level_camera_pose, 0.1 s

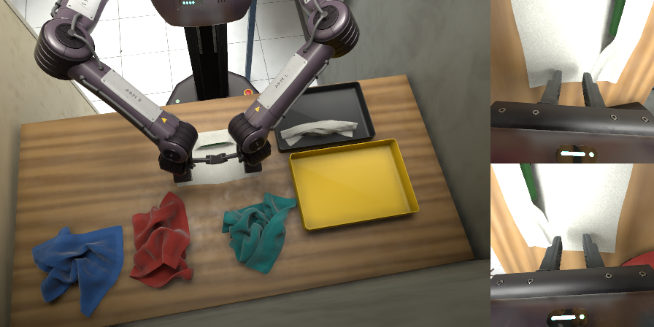R -153 973 336, -5 96 29, 15 29 -95, 30. L 41 974 366, -4 96 29, -14 -29 95, 30. Base. Camera 1012, 3 94 33, 100 -3 0
R462743334495596529515529405030 L510744342496596529486471595030 B500500500

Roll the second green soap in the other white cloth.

R462744330498599515515516402030 L511744337498599515485484598030
